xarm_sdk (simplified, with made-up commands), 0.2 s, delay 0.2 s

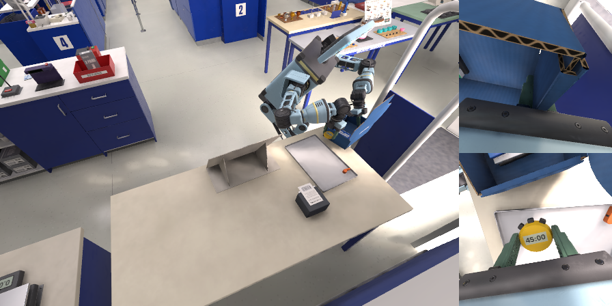R 397 -442 123, -1 -1 -100, 93 -38 0, 57. L 532 -125 31, 41 -14 -90, 32 95 0, 9. Base. Camera 455 -1521 1065, -40 51 -76, 82 57 -5
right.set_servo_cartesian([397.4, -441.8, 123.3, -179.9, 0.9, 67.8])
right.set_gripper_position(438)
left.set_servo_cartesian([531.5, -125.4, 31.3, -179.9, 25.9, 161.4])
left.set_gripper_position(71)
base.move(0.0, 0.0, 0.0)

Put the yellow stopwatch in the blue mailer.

right.set_servo_cartesian([450.0, -335.6, 120.0, -179.4, 0.4, 71.1])
right.set_gripper_position(401)
left.set_servo_cartesian([531.9, -125.5, 31.2, -179.6, 26.1, 161.5])
left.set_gripper_position(51)
